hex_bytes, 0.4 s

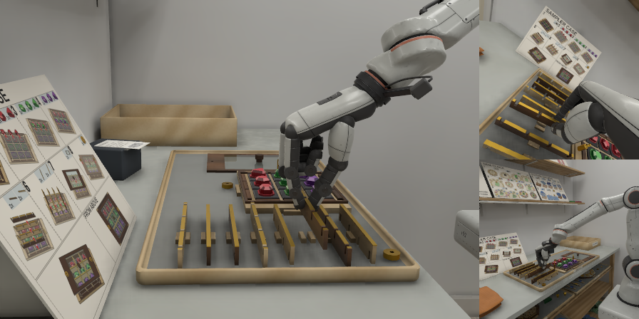R 117 253 792, -9 100 0, -100 -9 1, 0, tips 21 56 176, 23 78 178, 9 62 98, -14 57 88, -30 57 79. Base. Camera 332, 0 23 97, 100 -2 0

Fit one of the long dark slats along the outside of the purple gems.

54177E56D800800800FF58008008008008008008038037C08038107C17F38157C4800800800
